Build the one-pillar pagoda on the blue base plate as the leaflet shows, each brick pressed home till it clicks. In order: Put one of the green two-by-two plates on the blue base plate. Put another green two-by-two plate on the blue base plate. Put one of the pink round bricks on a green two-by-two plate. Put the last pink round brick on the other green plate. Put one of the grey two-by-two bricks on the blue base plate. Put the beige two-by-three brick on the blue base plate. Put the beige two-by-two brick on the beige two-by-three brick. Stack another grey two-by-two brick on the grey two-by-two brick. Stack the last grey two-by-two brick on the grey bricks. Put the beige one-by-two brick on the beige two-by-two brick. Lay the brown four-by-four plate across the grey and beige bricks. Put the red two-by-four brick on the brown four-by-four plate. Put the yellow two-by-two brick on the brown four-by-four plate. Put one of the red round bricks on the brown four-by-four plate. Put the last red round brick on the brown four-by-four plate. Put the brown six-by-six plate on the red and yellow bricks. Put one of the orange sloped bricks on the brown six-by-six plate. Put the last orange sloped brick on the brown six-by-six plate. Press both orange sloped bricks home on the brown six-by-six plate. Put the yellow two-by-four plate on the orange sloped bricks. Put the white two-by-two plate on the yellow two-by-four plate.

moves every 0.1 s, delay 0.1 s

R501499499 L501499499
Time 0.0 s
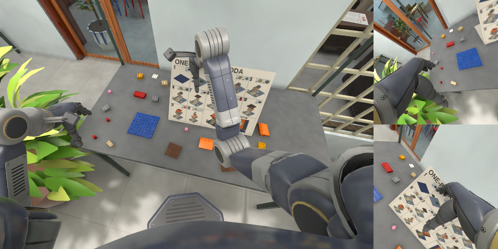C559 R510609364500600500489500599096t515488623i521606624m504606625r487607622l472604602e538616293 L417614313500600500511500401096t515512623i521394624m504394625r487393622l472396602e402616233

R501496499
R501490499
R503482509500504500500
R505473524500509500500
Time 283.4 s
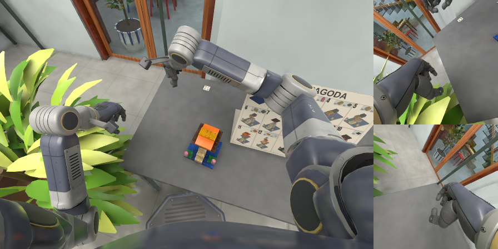C559 R488612363499600500464500593012t517528606i518566607m506544574r490541566l478539560e571583317 L442626322501600501476502403023t515480625i515427625m506457574r490460566l478461559e428629243

R530533524500515500500
R536537530501518500500e511515490
R540540532501519500500e509515490
R539541532501519500500e504515491
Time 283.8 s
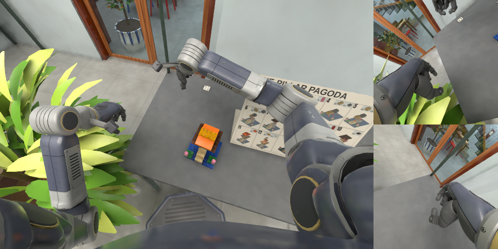C559 R499625373500600499483501599012t517528606i518566607m506544574r490541566l478539560e575588314 L442626322501600501476502403023t515480625i515427625m506457574r490460566l478461559e428629243

R539543532500519500500e499514493
R539541532500520500500e495510496
R539534532501520499500e492505500
R537526531501519499500e488501503
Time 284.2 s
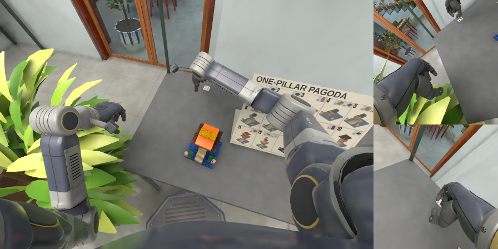C559 R516644387499600499512501599012t517528606i518566607m506544574r490541566l478539560e575594311 L442626322501600501476502403023t515480625i515427625m506457574r490460566l478461559e428629242

R531517526501516500500e488498505
R522510519501511500500
R512503510501506500500
hold
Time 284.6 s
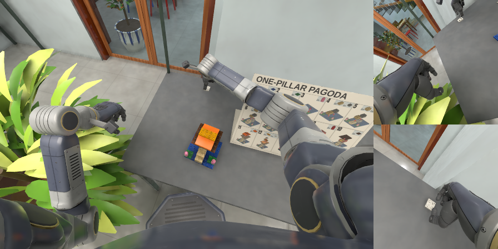C559 R530653398500600499535501594012t517528606i518566607m506544574r490541566l478539560e571593312 L442626322501600501476502403023t515480625i515427625m506457574r490460566l478461559e428629242

hold
R500499499
hold
hold
hold
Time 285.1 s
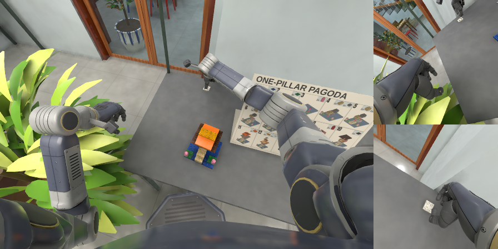C559 R531653400500600500537500593012t517528606i518566607m506544574r490541566l478539560e570593312 L442626322501600501476502403023t515480625i515427625m506457574r490460566l478461559e428629242

hold
hold
R500498499
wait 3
R500509500
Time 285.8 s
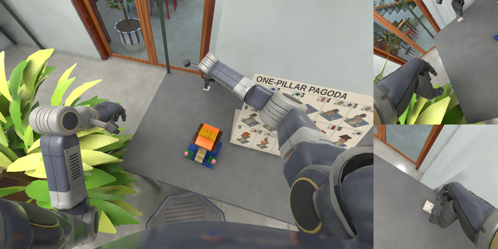C559 R531652400500600500537500593012t517528606i518566607m506544574r490541566l478539560e570593313 L442626322501600501476502403023t515480625i515427625m506457574r490460566l478461559e428629242

R500517500
R499518499
R499514499
R500511499
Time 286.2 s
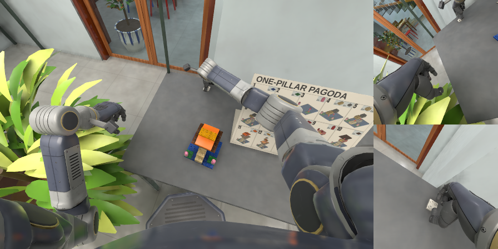C559 R530659400500600500537500593012t517528606i518566607m506544574r490541566l478539560e568595312 L442626322501600501476502403023t515480625i515427625m506457574r490460566l478461559e428629242

R501507499
hold
Ri499501501
hold
Rt501500500
Rt501504500i500497501
Rt501505500i501496501
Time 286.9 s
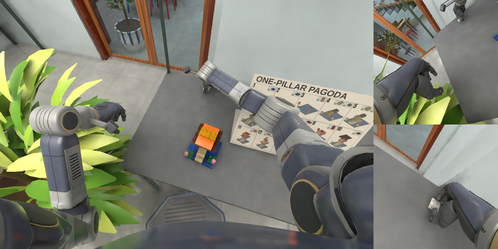C559 R530661400500600500537500593012t517528606i518565607m507544574r490541566l478539560e567596312 L442626322501600501476502403023t515480625i515427625m506457574r490460566l478461559e428629243

Rt500503500
R500501499t500499500i500496501
Rt500500499i500499499
Rt500503498i500497498m500500498r500500498l501500498
Ri500498499m500500497r500500497
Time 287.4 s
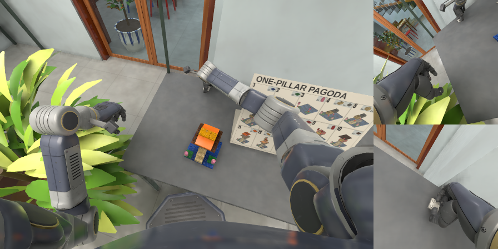C559 R530661400500600500537500593009t517529607i518562608m507544574r490541566l478539560e567596312 L442626322501600501476502403023t515480625i515427625m506457574r490460566l478461559e428629243

Rt501504499m500500497l501500497
Ri500496499m500500497r500500497
Rm500500497r500500497l500500497
hold
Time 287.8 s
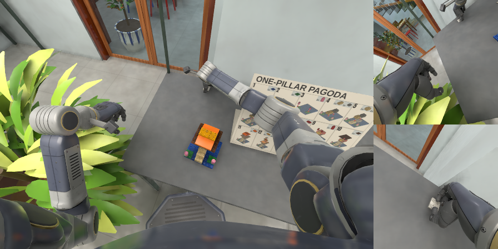C559 R530661400500600500537500593008t517530606i518562607m507544570r490540562l479539557e567596312 L442626322501600501476502403023t515480625i515427625m506457574r490460566l478461559e428629243

Rm500500497r500500497l500500498
Rm500500497l500501498
R500500499
R500495499m500501498r499501499
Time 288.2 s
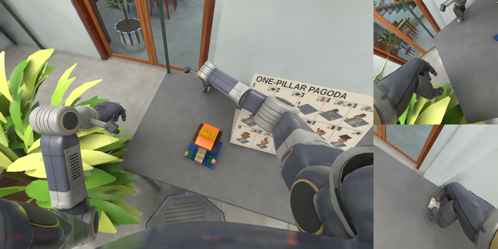C559 R530661400500600500536500593008t518530606i518562607m507544566r491540559l479539554e567596312 L442626322501600501476502403023t515480625i515427625m506457574r490460566l478461559e428629243

R500488497500499500500
R499477486500493500500t500504498r500501499l500501499
R499469473500487500500t500502499r500501500e534500489
R498464461500481500500i501497499m500499502r500501501l500500501e542500484
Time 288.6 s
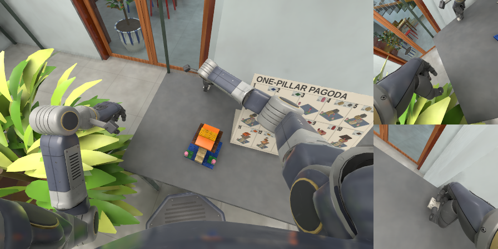C559 R530656397500600500532500595008t518530607i518562608m507545565r490541558l478540553e572596310 L442626322501600501476501403023t515480625i515427625m506457574r490460566l478461559e429629242

R496460453500477500500e543500480
R495458448499474500500t500503498i501496498r500500501e541498478
R495456446499472500500l501500500e537493479
R495459445499471500500t500504498i501495498m500501499r500500499l501500499e534491479
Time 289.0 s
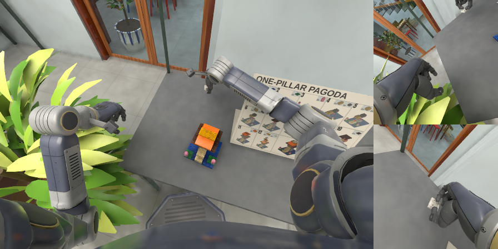C559 R528639379500600501501499600008t518531607i518562608m507544566r490542559l478540554e590596302 L441626322501600501476502403023t515480625i515427625m506457574r490460566l478461559e428629243

R495464444499471500500e530491479
R495475444499472500500l500501499e526494478
R495485444499472500500m500500499r500501499e523497476
R495493444499471500500e520499475
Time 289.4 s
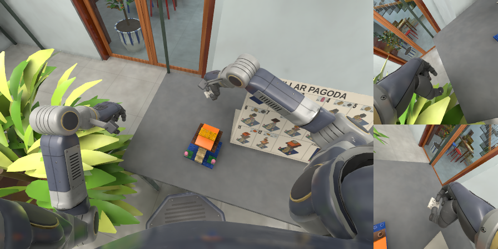C559 R526624353500600501455499589008t518531607i518562608m507545565r490542558l479541553e606593290 L441626322501600501476502403023t515480625i515427625m506457574r490460566l478461559e428629243

R495498444499471500500e518500474
R494501445499471500500e515500475
R494502446499472500500e513500476
R495505453499476500500e510501480
